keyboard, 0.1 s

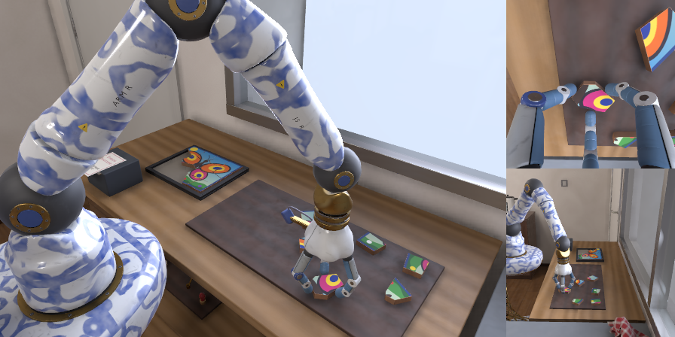R 128 547 497, 0 100 0, 94 0 33, 51, tips 0 -33 147, 29 17 147, -29 17 147. Base. Camera 576, -1 51 86, 100 2 0

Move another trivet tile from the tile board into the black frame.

> f1 x8
